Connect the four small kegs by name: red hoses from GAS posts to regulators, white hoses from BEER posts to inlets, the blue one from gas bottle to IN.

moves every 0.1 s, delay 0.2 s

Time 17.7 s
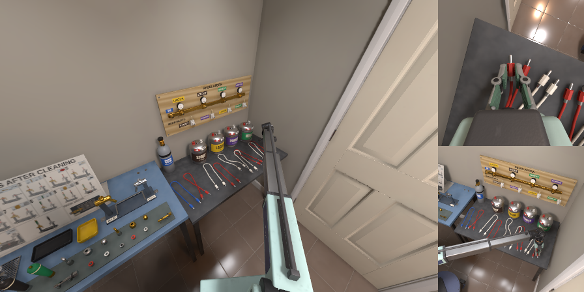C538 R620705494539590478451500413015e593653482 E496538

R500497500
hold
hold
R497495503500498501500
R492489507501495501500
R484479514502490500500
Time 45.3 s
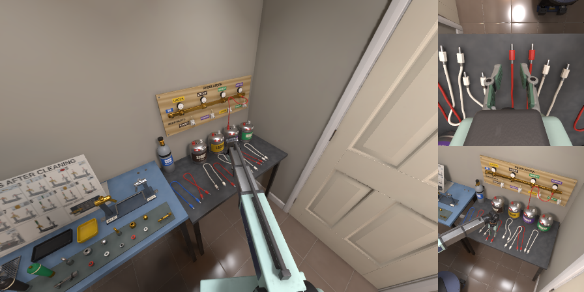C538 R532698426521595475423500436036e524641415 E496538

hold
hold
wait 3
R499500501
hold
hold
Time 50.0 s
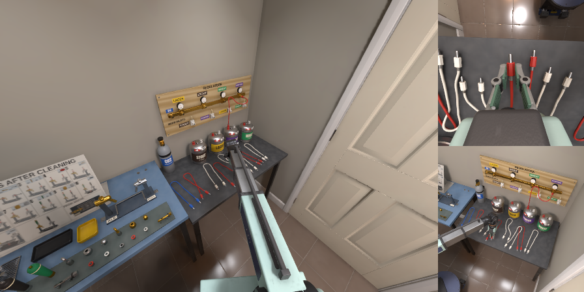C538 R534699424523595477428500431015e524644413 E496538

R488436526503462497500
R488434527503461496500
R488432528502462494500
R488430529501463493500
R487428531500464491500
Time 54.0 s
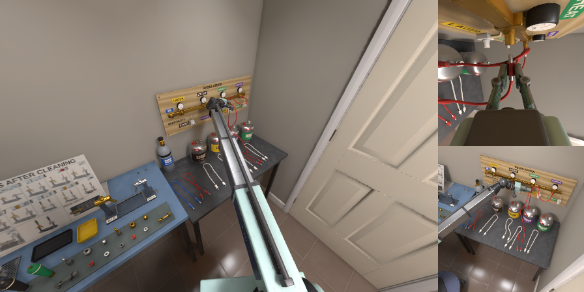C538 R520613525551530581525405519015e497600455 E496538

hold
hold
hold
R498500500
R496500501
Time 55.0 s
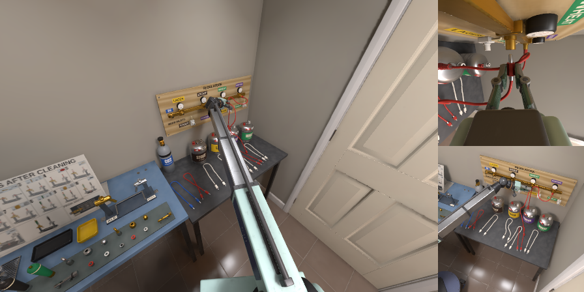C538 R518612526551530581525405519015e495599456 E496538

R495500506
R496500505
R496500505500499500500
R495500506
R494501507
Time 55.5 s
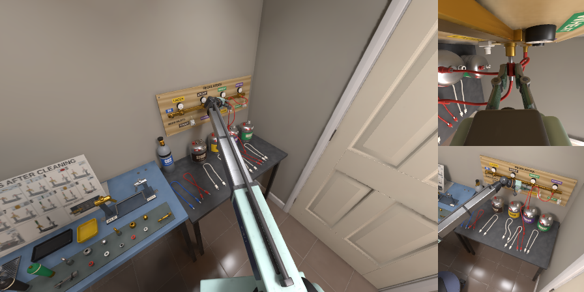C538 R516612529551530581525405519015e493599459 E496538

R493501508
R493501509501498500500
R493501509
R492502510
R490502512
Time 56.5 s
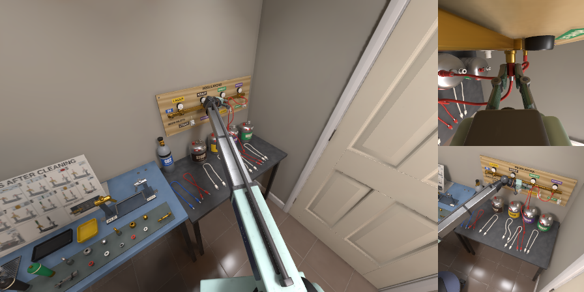C538 R514612532551530581524405519015e491600462 E496538

R485503519
R483503520
R498504503500500500500
hold
hold
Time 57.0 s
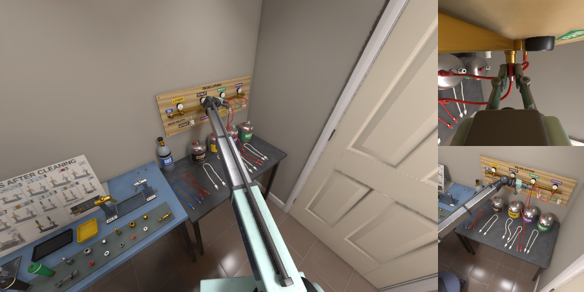C538 R513612532551530581524405520015e490600463 E496538

hold
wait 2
R498502500
R500500498
hold
R501499498499500500500
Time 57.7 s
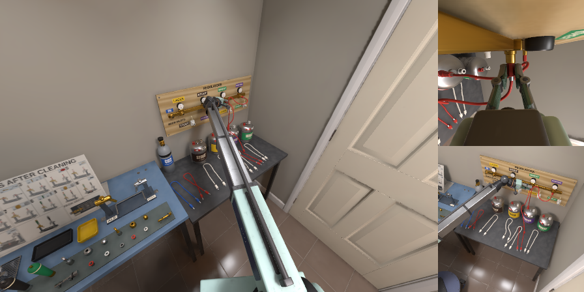C538 R515612531552529581524405519015e491600462 E496538

hold
hold
hold
R501500498500500500521
hold
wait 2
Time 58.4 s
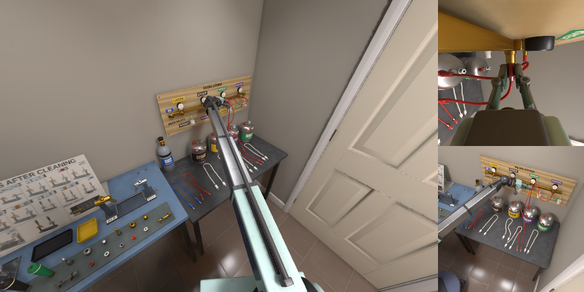C538 R515612531551529581524405519015e492599461 E496538

hold
hold
R498499498
R497498495
R496496487500500501500
R498495477500499502500
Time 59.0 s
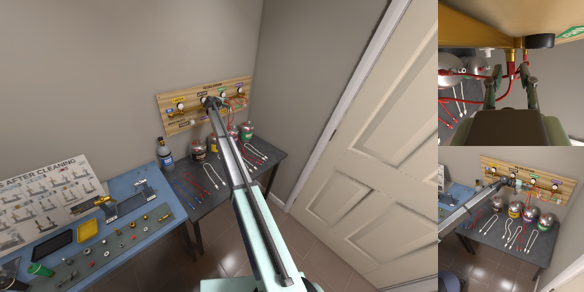C538 R515612530551529581524405519036e492599460 E496538

R503494465500498505500
R511496454499496509500
R520502447499495512500
R527510444498495515500
R531522445498495516500
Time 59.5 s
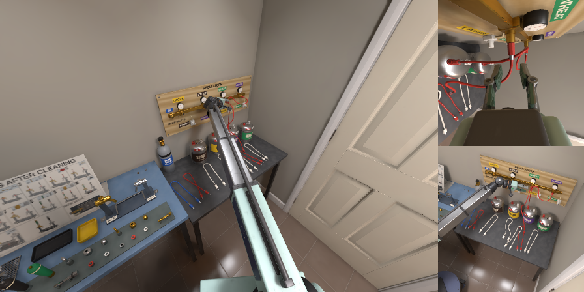C538 R516610517547533582530407521036e494596449 E496538

R532533449498495517500
R531542451497494517500
R530546453497495517500
R529548454496495517500
R529549456496495517500
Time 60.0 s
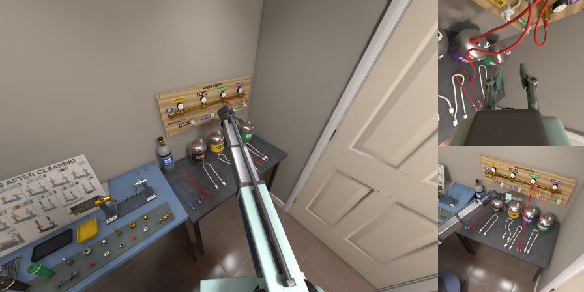C538 R529623493530545584550418527036e514600423 E496538

R530552462495495517500
R530554470495496517500
R530558481495496516500
R530562492494496516500
R531565499494496516500
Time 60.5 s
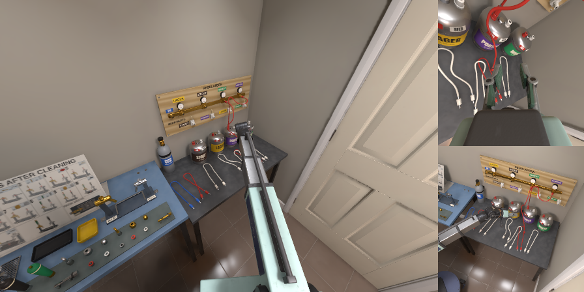C538 R542646476511556582567435535036e535614406 E496538

R531566503493497517500
R529565505493497516500
R526563506493497514500
R521558508494498511500
R514549509496499508500
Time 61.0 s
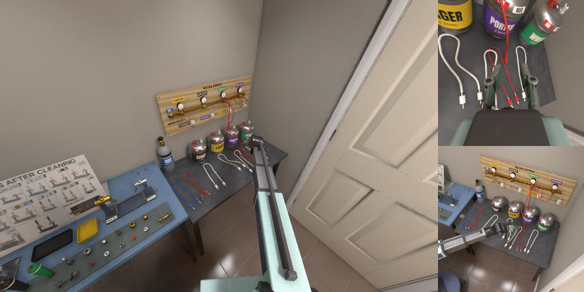C538 R556674476492564577579457544036e556635407 E496538

R508537509497499505500
R503525508
R501514505499500501500
hold
hold
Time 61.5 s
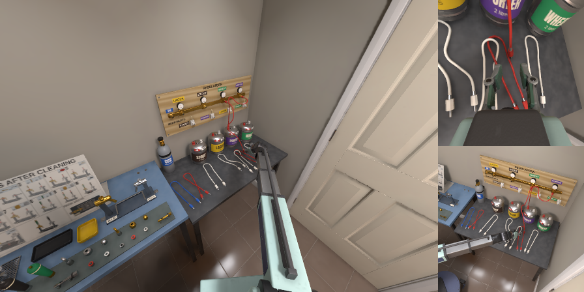C538 R561692480484566573581467548036e566651414 E496538

hold
hold
R500500501
hold
R501500501
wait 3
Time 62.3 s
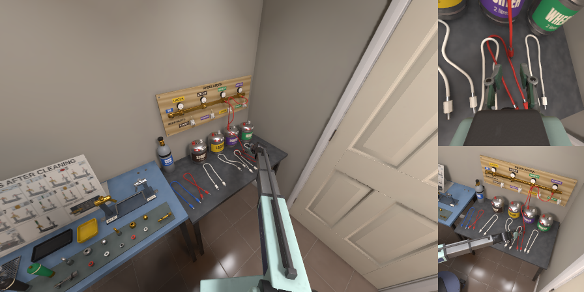C538 R561693481484566573582467548036e566652414 E496538

R500502503
R499505507
R497511513499499500500
R496516518498499500500
R495521524498499500500
R495525527497499500500
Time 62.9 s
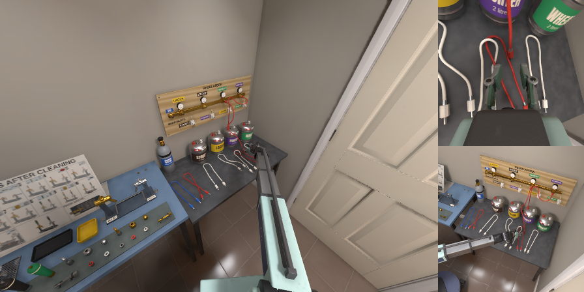C538 R560696484484567573581468548036e566654417 E496538

R495525528
R495523525498499500500
R495519520
R496515516
R497510511
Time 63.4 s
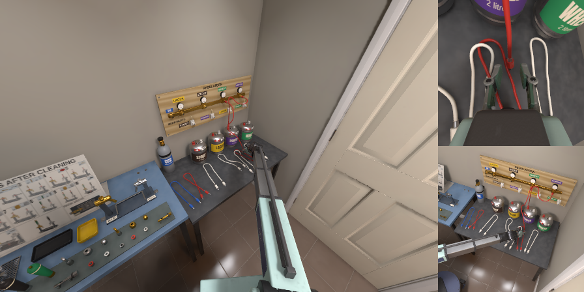C538 R558706495483569570581469551036e565662429 E496538

R498506507
hold
hold
R500501500500500500464
hold
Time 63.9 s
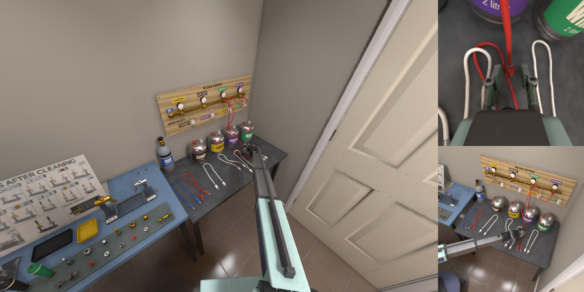C538 R557709499482569570581469551036e564665435 E496538

hold
hold
hold
hold
R500499500
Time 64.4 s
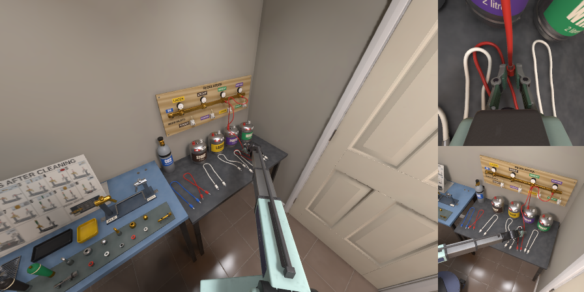C538 R557710499482569570581469551015e564666435 E496538

R500495499
R501490498
R501483496
R501478495
R501478495
R501482496
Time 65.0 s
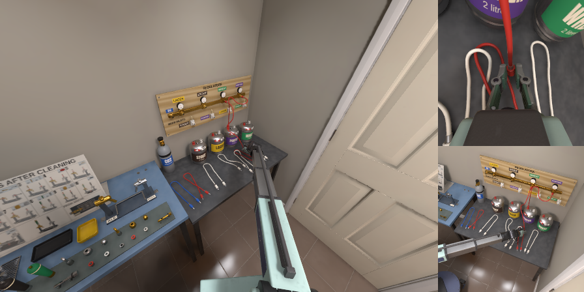C538 R557707498482569570581469551015e565663434 E496538

hold
R500496499
R500499500
hold
hold
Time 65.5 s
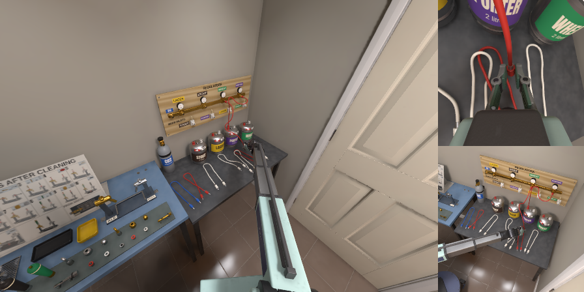C538 R558700497482569570581469551015e565657432 E496538

R501494503500499501500
R503487507500499502500
R505476514501498505500
R506466522502498508500
R508457532502497510500
R509451540502497512500
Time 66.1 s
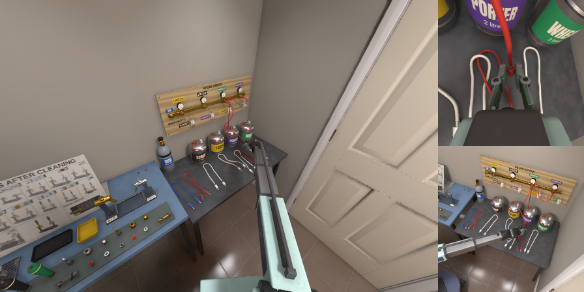C538 R559696499480569570581471552015e567654434 E496538

R508447547502496513500
R507447550503496513500
R507447551503495513500
R507448551502496513500
R506452550502496513500
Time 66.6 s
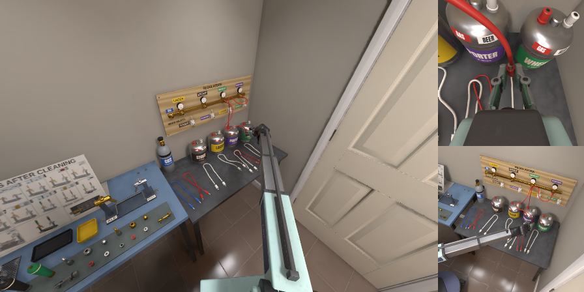C538 R562677514467563570582482555015e577639452 E496538

R504457548501496512500
R501470542501496510500
R498483535501497508500
R495498526
R493508519
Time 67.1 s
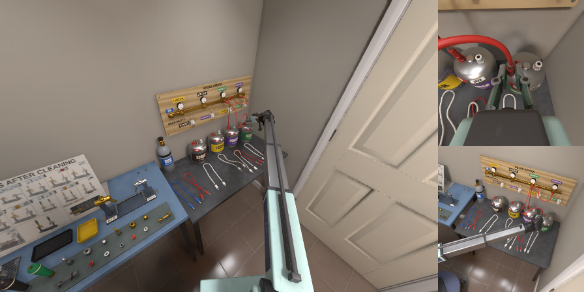C538 R564655538450553569580497560015e588626474 E496538

R493511512
R495509507
R497505503
hold
hold
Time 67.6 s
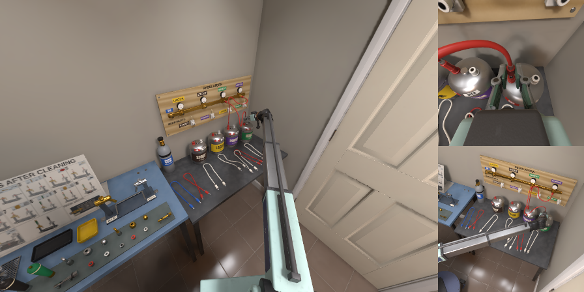C538 R562657546447550569579500561015e587629482 E496538

hold
hold
hold
R500500499
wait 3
R500502500
R499504500
R499506500
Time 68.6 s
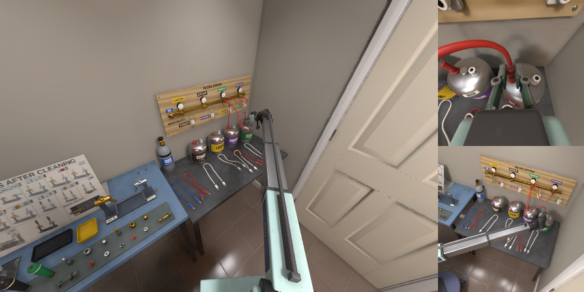C538 R561657546447550569579500561015e587629483 E496538

R499507500
R500507500
R500507500
R500507500
R500507500
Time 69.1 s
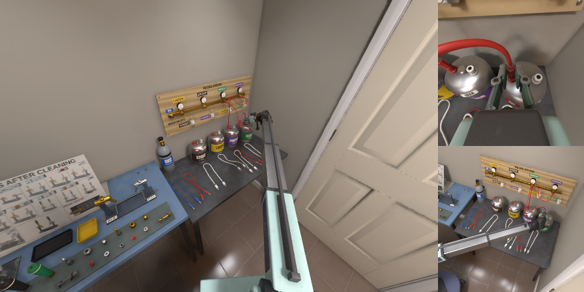C538 R561660546447550569579500561015e587631483 E496538

R500508500
R500509500
R500510500498500500500
R500511501
R500510501
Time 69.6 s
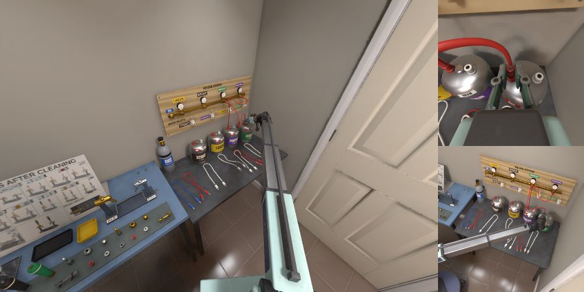C538 R561662547447549569579500561015e587634483 E496538

R500511501498499499500
R500513501
R500514501
R500516501
R500518502497500498500
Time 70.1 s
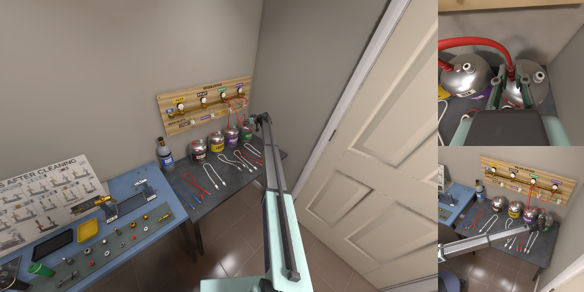C538 R561663547446549569579500561015e587635484 E496538

R500520502
R500521502496499498500
R500520502
R500522502
R500524502
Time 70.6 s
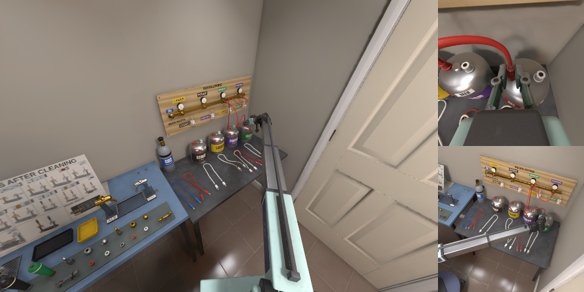C538 R561664548446549569579500561015e587637485 E496538

R500527502
R500505503499500500500
hold
hold
hold
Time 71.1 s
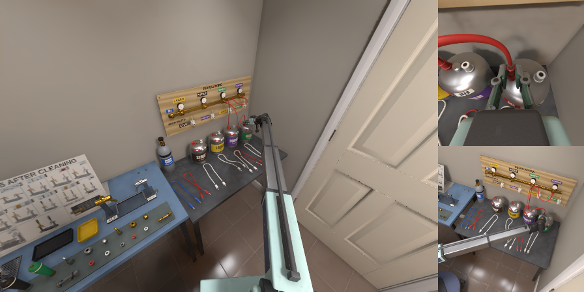C538 R561664547446548569579500562015e588637484 E496538

hold
hold
R501504503
R500501502500500500500
R500498500
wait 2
R500498500501500500521
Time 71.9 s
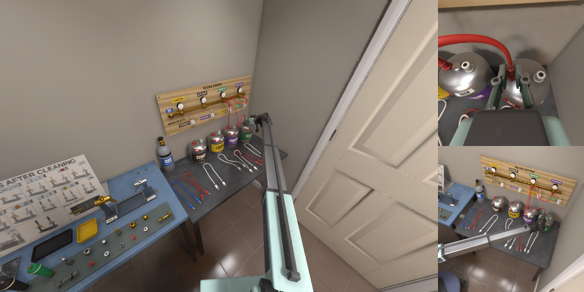C538 R561664546446549568578500562015e587636483 E496538

hold
hold
R500498500
hold
hold
R501500498
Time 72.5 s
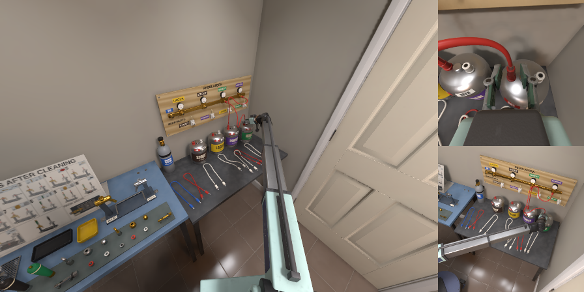C538 R561664547446548569578500562036e587636483 E496538

R504500495
R510501487
R517502478
R525504469497502501500
R531505462492505502500
R532506459486510504500
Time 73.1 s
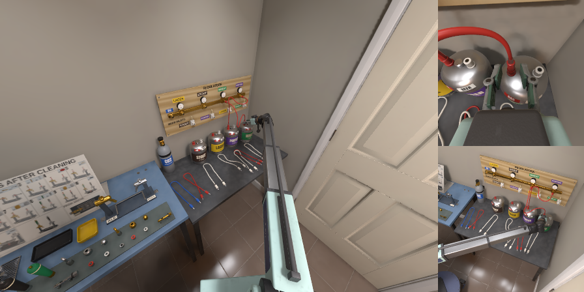C538 R564664543446548569578500562036e590636479 E496538

R530505460479515506500
R528504463472521508500
R526503467468526509500
R524503469466530509500
R523503470466533508500
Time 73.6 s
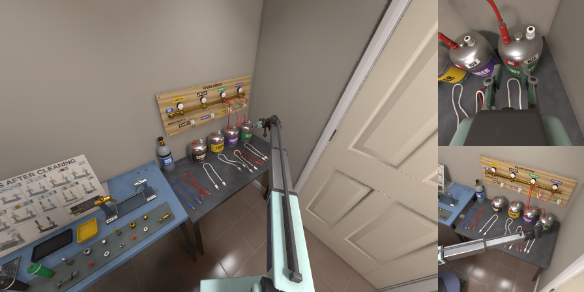C538 R577666526453561564587518546036e598632465 E496538

R521503470468535507500
R518504470470537505500
R511508470472538503492
R504511471474540501500
R496514471476541499500
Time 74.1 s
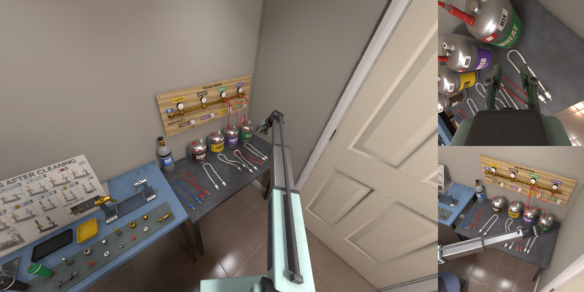C538 R587667512473584547591538485036e597621461 E496538

R490517471477542497500
R487519471479543495500
R485520471482543493500
R485520471484544491500
R485520470486544489500
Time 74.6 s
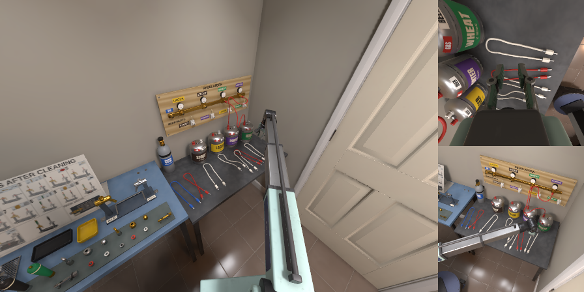C538 R586674499496597522561520424028e583620462 E496538

R485520471488544486500
R485521471489543484500
R484520471491543482500
R485520471493542480500
R487522472496539479500
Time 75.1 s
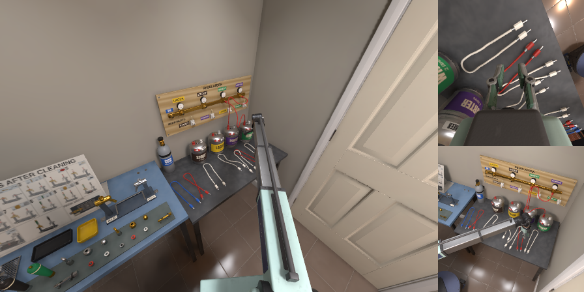C538 R579683486520598496501496400028e565628463 E496538

R491525474497534480500
R495527477498526484500
R500528482499518489500
R503525487499510493500
R504520492
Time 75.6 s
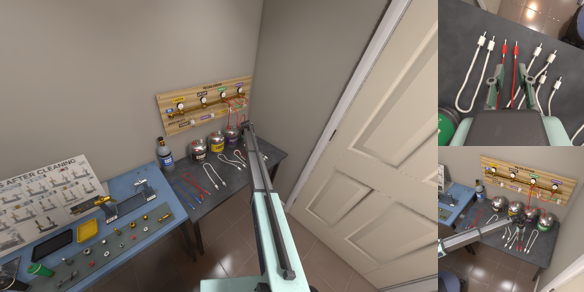C538 R574693474539588473446497416028e551642465 E496538

R503512496
hold
R501502500
hold
hold
